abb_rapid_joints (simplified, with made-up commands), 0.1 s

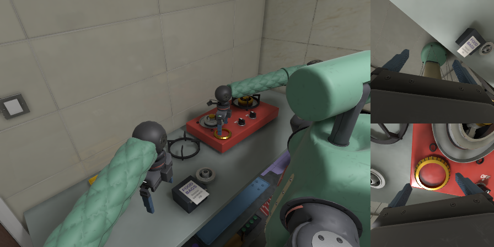R joints 67 96 -74 133 87 -84 37, 478 -515 136, 0 0 -100, 0 -100 0, 110. L joints 99 51 -78 138 107 -98 89, 486 145 319, 0 0 -100, 0 -100 0, 110. Torso joints 634. Base. Camera 193 521 863, 38 -75 -54, -91 -40 -7
T_ROB_R: MoveAbsJ [67.5,96.1,-73.7,132.9,87.3,-83.8,37.2], v10, fine, tool0;
T_ROB_R: g_MoveTo 110.0;
T_ROB_L: MoveAbsJ [98.6,50.9,-78.0,138.0,107.5,-98.3,89.0], v10, fine, tool0;
T_ROB_L: g_MoveTo 110.0;
Set_torso [634.1];
Set_base [0.0,0.0,0.0];

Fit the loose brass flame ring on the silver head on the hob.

T_ROB_R: MoveAbsJ [66.7,95.8,-74.3,132.7,86.3,-82.8,37.3], v40, fine, tool0;
